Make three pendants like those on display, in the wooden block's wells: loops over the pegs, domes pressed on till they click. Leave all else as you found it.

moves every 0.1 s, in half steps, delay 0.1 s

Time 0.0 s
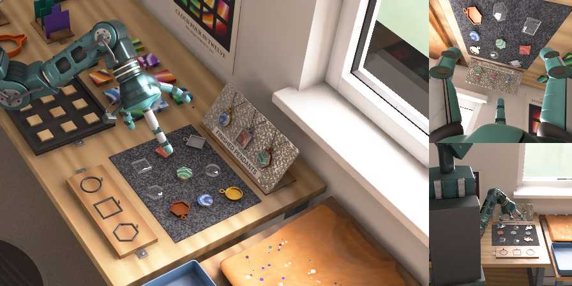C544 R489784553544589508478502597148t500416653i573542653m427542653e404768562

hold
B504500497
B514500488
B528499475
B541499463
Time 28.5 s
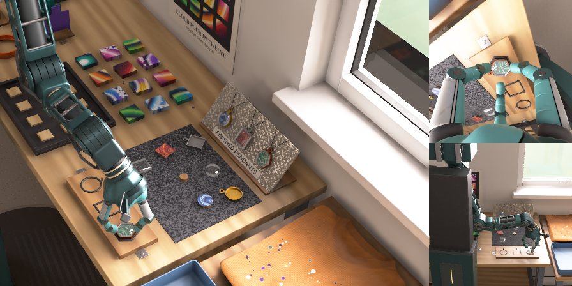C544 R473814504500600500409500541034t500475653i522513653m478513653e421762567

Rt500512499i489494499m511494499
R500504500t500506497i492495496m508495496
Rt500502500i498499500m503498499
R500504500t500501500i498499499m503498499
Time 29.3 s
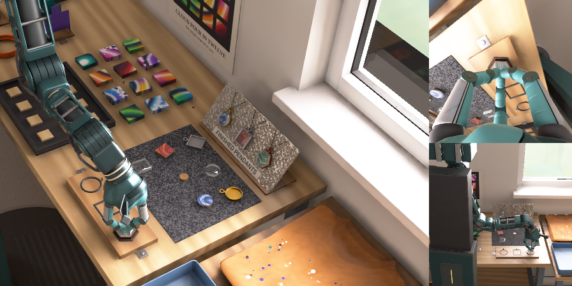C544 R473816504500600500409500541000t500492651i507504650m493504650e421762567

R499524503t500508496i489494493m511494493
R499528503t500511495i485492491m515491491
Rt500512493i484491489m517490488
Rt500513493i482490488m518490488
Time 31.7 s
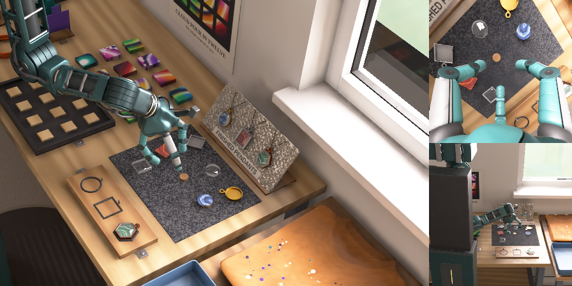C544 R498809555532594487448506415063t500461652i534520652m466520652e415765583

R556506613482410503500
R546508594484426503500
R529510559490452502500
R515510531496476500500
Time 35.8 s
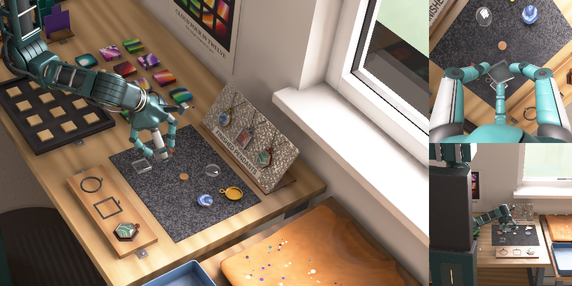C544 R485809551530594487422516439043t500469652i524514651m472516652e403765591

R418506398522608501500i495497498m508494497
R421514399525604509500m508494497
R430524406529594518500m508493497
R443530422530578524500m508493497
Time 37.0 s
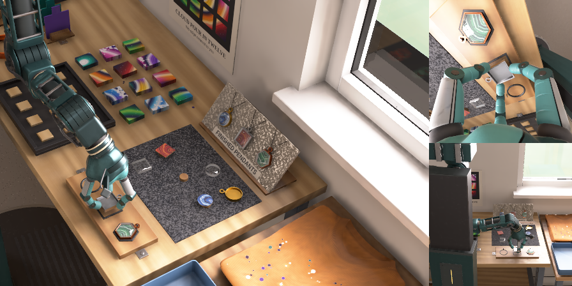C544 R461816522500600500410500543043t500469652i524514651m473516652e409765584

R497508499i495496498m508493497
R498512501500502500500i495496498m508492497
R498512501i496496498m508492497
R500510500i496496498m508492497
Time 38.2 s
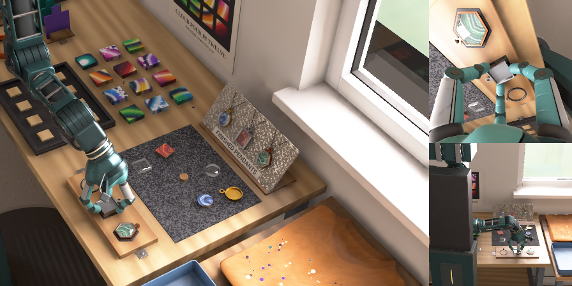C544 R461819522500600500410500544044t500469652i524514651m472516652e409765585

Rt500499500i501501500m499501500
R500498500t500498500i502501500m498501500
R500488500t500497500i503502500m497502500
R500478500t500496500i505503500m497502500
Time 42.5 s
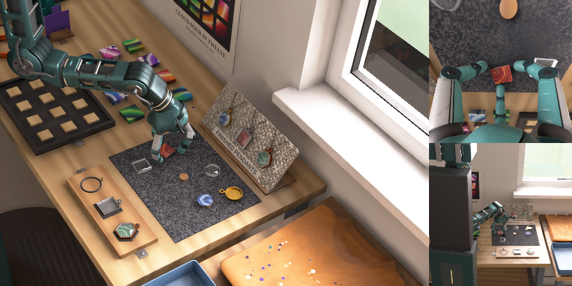C544 R493823573500600500400500493054t500465652i531518652m469518653e411765587

Rt500502499i498499499m503498499
Rt500504498i494497498m507496497
Ri494496497
Rt500507498i493496497m507496497
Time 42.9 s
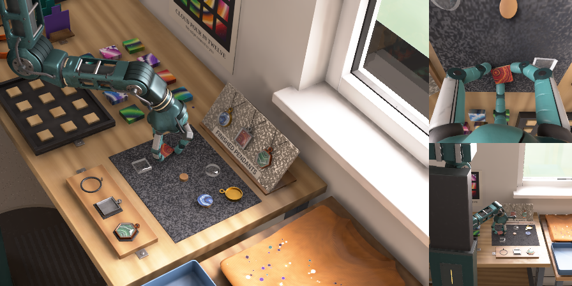C544 R492823573500600500400500493041t500471652i525515652m475514653e411765587

R500496500i493496498
R500490500i494496498m506496498
R499480498t500506498
R495468493499500492500
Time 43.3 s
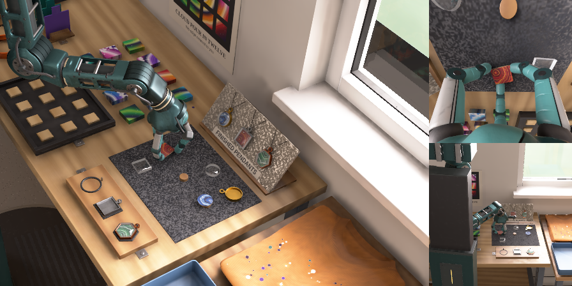C544 R493822573500600500400500493040t500472652i525514652m475514652e410765587

R485456480495502483500
R466456451491508469500
R447460420487512464500
R431468392483516470500
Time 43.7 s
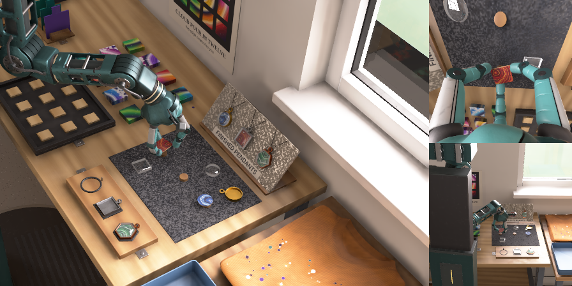C544 R490815568512599497401512495040t500472652i525514652m475514652e402765589

R425476378483518481500
R423490369489520500500
R428502370499520518500
R436514379512516528500
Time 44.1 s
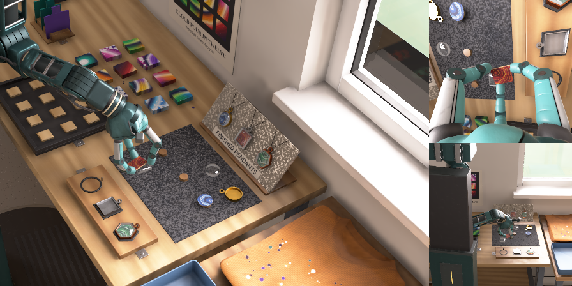C544 R473809540523596485403524507040t500472652i525514652m475514652e399764597

R445522395520514533500
R461522427523510529500
R479518461520506522500
R492512486
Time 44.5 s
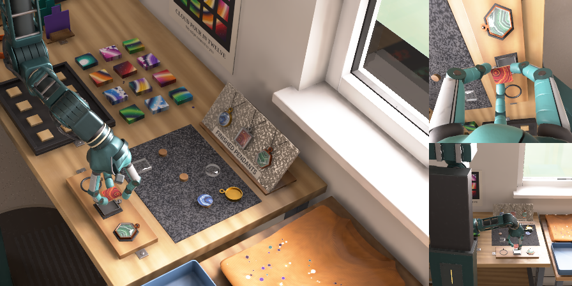C544 R462813522503600498401504517040t500472652i525514652m475514652e411765582

hold
hold
Ri494495498m506496498
Ri494495498m506496498
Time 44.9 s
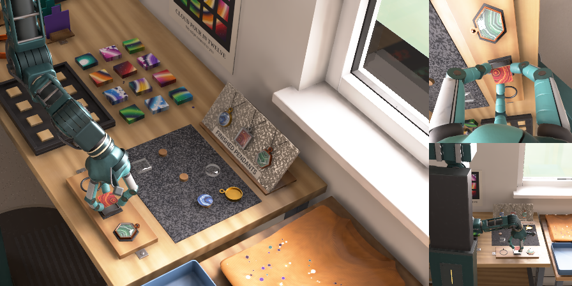C544 R462814521500600500402500517040t500472652i525514652m475514652e411765581

R500504500i494495498m506496498
R501508502i494495498m506495498
R501512502500502500500i494495498m506495498
R501512502i495495498m506495498
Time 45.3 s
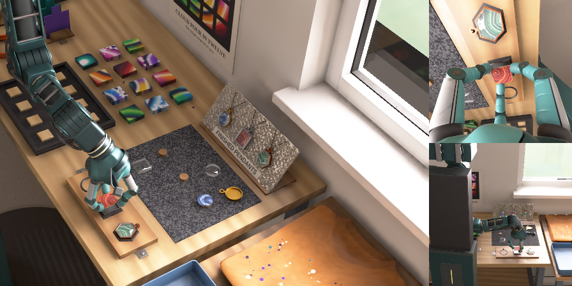C544 R462816521500600500402500518040t500472652i524514652m475514652e411765581

R499510503i495495498m506495498
R500508500i495495498m506495498
Ri495495498m506495498
Ri495495498m506495498
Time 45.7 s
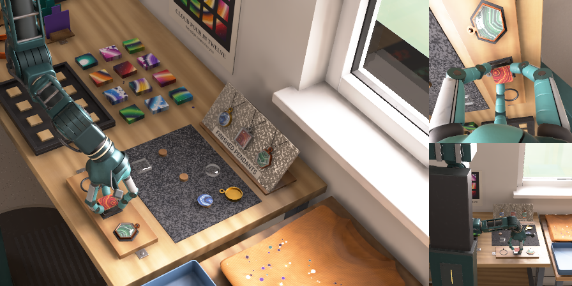C544 R462818522500600500402500518040t500472652i525514652m475514652e411765582

Ri495495498m506495498
Ri495495498m506495498
Ri495495498m506495498
R498496501i495495498m506495498
R498494501i495495498m506495498
R498498501i495495498m506495498
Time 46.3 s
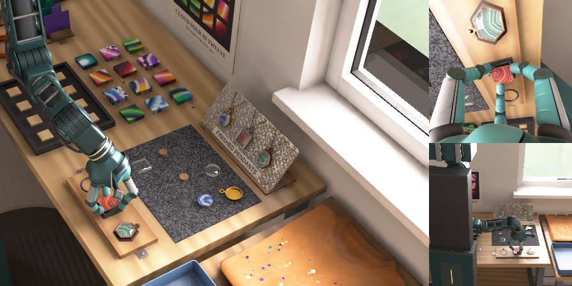C544 R461817522500600500402500518040t500472652i525514652m475514653e411765582

R500504500i495495498m506495498
Ri495495497m506495497
Ri495494497m506495497
Ri495495498m506495498
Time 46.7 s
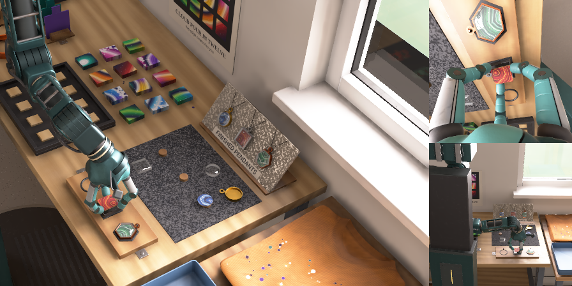C544 R461817522500600500402500518040t500472652i525514652m475514652e411765582

Ri495495498m505495498
Rt500504499i496496499m504496499
R500502500t500501500i499499500m502499500
Rt500499500i501500500m499500500
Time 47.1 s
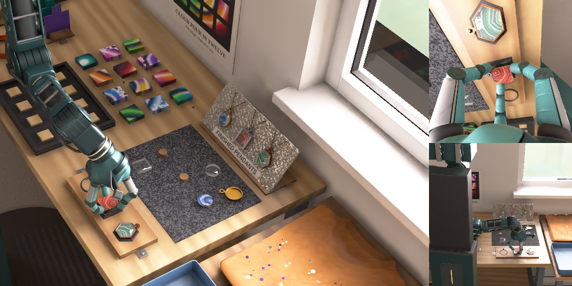C544 R461817522500600500402500518041t500472652i525514652m475514653e411765582

R500502500t500499500
Rt500498499i502501499m498501499
R500492500t500498500i502501500
R498484501t500495500i504502500m496502500
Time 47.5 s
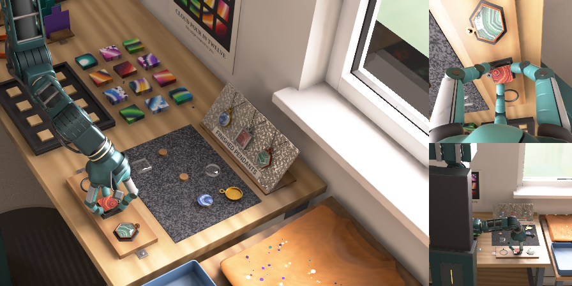C544 R461818522500600500402500518044t500469652i526515652m474515652e411765582

R500478500m496502500
R500480500
R500486500
Ri501501500
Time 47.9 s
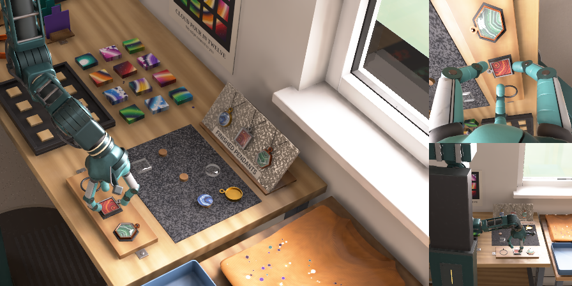C544 R461814522500600500402500518053t500465652i530517652m470517652e411765581

hold
hold
R504494509491492493500t500499500i501501500m499501500
R507486523480478484500
R517480556469450478500
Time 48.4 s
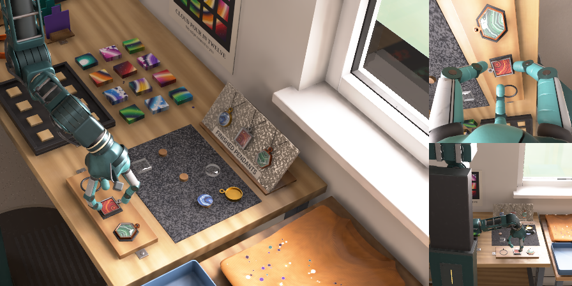C544 R462812523505600494401506511055t500464652i531518652m469518652e409765586

R530480587464424476500
R545486611470404485500
R552496619478394494500
R552504613484396503500
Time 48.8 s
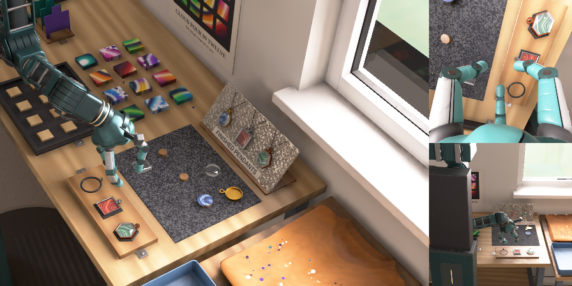C544 R470809541523595482411513457056t500464653i531518652m469518652e402765596

R543510597488408507500
R529512564492436506500
R515512535497464503500
R506508515499486503500
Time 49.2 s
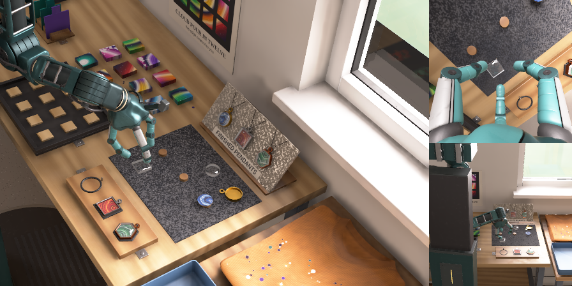C544 R477811558529595488448505415056t500464653i531518652m469518652e401765593

R502504506500496500500
hold
hold
R499508498504500509500
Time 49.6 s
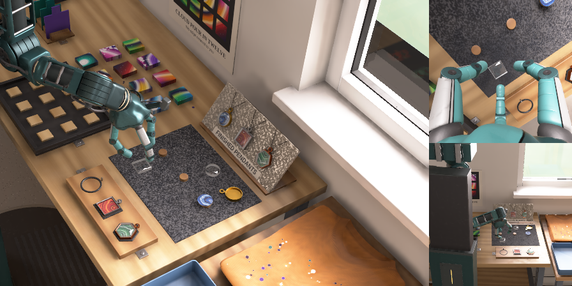C544 R478812559529595489451505413056t500464653i531518652m469518652e402765592

R502520499508500518500
R504532498511500526500
R502538499511500530500
R502538499511500530500
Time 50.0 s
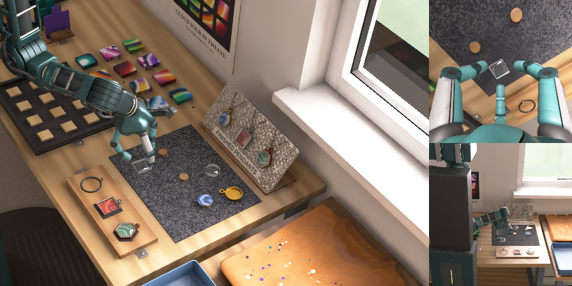C544 R478818559513599495450502413056t500464653i531518652m469518652e409765586

R502534499510500524500
R502524499506500515500
R500516500503500507500
R498508501
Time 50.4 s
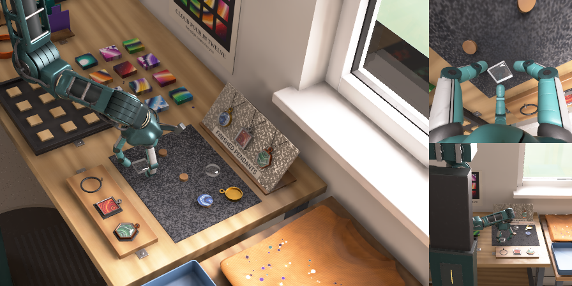C544 R478823559500600500450500413056t500464653i531518652m469518652e414765582

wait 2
R500502500i500500501
Rt500503500i498499501m501499501
Rt500508500i494496501m506496501
R500504500t500512500i490494500m510494500
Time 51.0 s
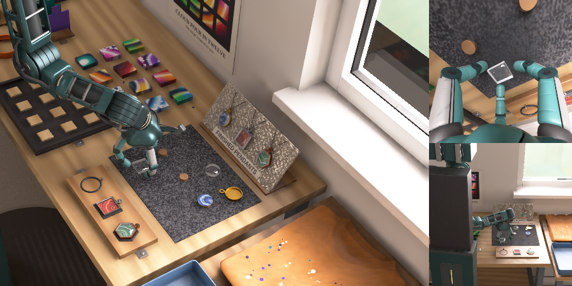C544 R478823559500600500450500413054t500465652i531518653m469518652e415765582

Rt500510500i490494500m511494500
Rt500503499i495497498m505497498
Rt500505497i494497497m508495497
hold
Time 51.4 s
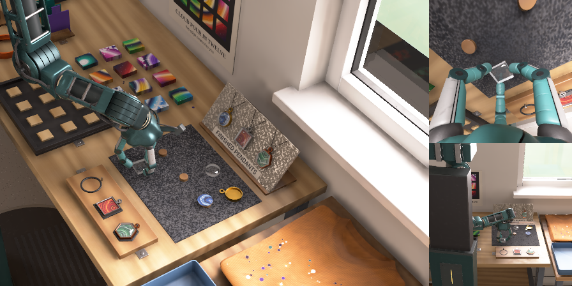C544 R477823559500600500450500413040t500472653i523513652m474515653e415765582

R501502502t500508498i493496498m510494497
R501498502i494497498
R503490501
R499480498499502498500t500506498i496497498m509495497
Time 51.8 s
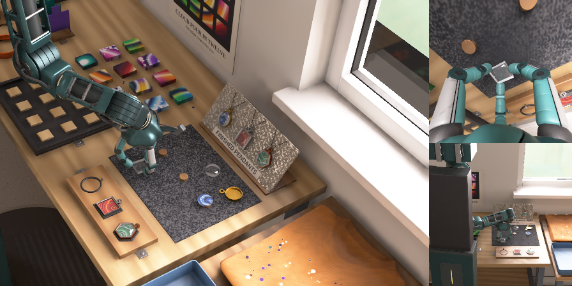C544 R478823559500600500450500413038t500473653i522513652m474515653e415765582

R496464491495516489500t500505498i497498499m507495498
R488452481493536477500
R474450453492566464500m507495498
R460456421491592458500t500506498i496498499m508494497
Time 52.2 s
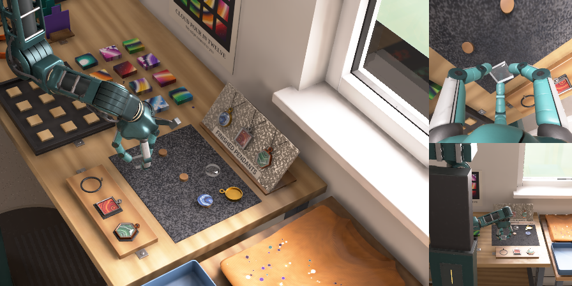C544 R476814554514599494430506429039t500473653i522513652m474515653e406765589

R449470394496608469500t500507497i495497498m509494496
R447484379506612484500i494497498m510493496
R452506381521612504500m510493496
R462520394531604517500m509493497
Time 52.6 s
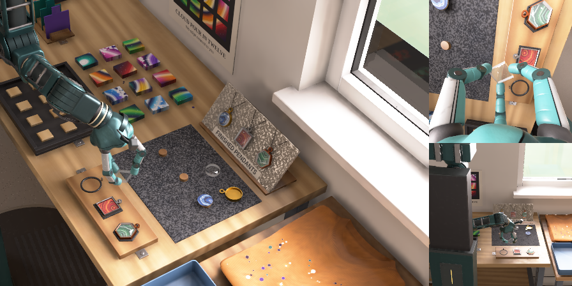C544 R465810532517597485401517499038t500473652i522513652m474515653e403765595

R476524428532582524500m509493497
R487520458526556521500m509493497
R496512484514530513500m509493496
R498504496504510505500t500506498i496498498m508494496
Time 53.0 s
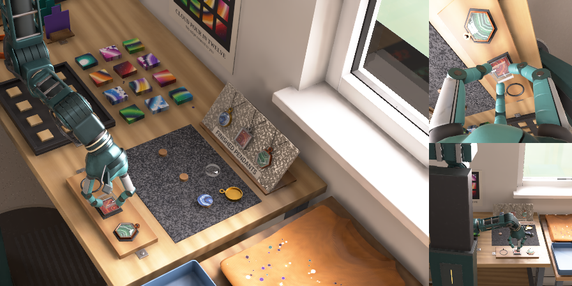C544 R461814522500600500410500543038t500473652i522513652m474515653e409765584

Ri497498499m507494497
Rm507494497
Rm507494497
R500502500m507494498
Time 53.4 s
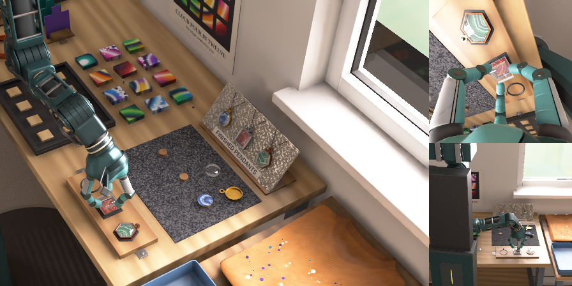C544 R461815522500600500410500543039t500473652i523513652m474515652e410765584

R498506501500502500500m507494498
R498512501m507494498
R500512500m507494497
R500510500m507494497
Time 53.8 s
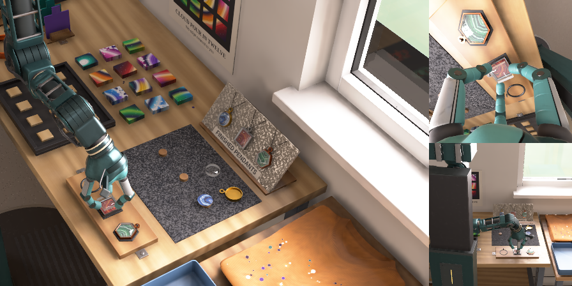C544 R461816522500600500410500544039t500473652i523513652m474515653e409765585

R500508500m507494497
Ri497499499m507494497
Rm507494497
Rm507494497
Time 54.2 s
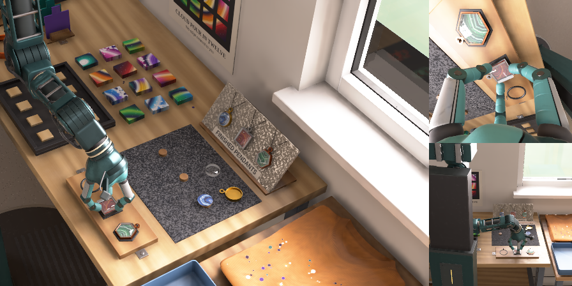C544 R461818522500600500410500544039t500473652i523513652m474515653e409765585

Rm507494497
Rt500504499i498499500m505495498
R500502500t500501500i499500500m502498500
Rt500499500i501500500m499500500
Rt500499500i501501500m499501500
Rt500498500i502501500m498501500
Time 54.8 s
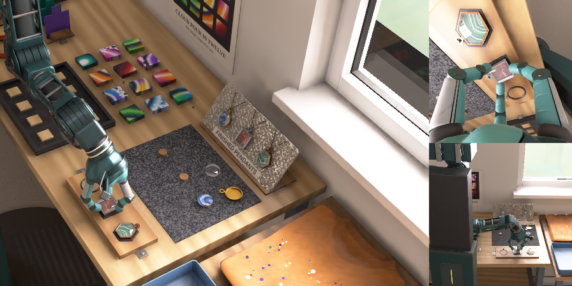C544 R461818522500600500410500544040t500472653i523513652m473515653e409765585

R500492500t500498500i503502500m498501500
R500484500t500496500i504502500m497502500
R500480500i504502500m498501500
R500480500t500497500i503502500
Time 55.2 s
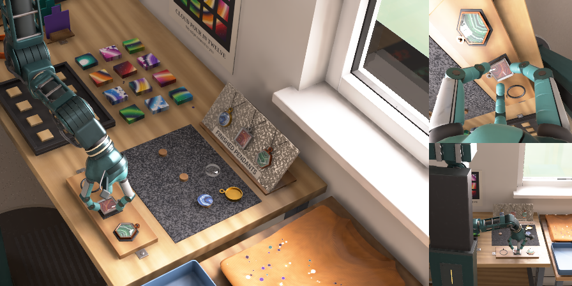C544 R461816522500600500410500544046t500469653i526515652m471517653e409765585

R500486500m500500499
hold
hold
hold
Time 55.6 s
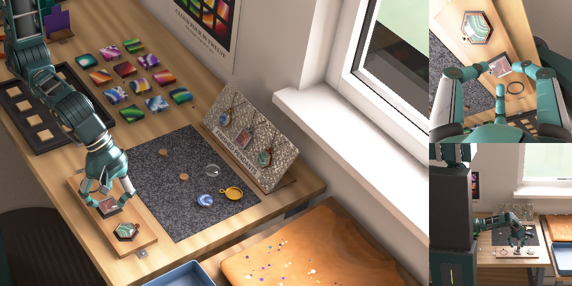C544 R461813522500600500410500544051t500466653i529517653m470517652e409765584

Rt500503500i497499500m502499500
R500502500t500509500i493496500m507496500
Rt500513500i490494500m510494500
R500504500t500513500i489494500m510494500
Rt500513500i489494500m510494500
Ri489494500m510494500
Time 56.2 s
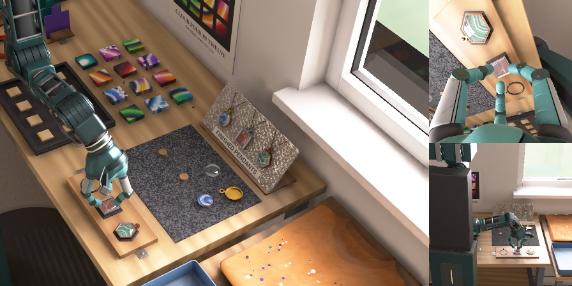C544 R461814522500600500410500544030t500478653i520512653m479512652e409765584

R500502500t500506500i495497500m509495500
Rt500504500i495497500m505497500
R500502500t500503499i496498499m503498499
R500504500t500509496i489493494m509495495
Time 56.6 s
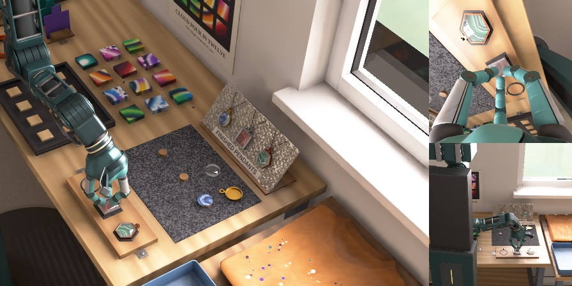C544 R461814522500600500410500544009t500488653i512507653m489507653e409765584

R500508500t500500499i499500500m501499500
R498514501t500498501i502501501
R498516501
R498522501
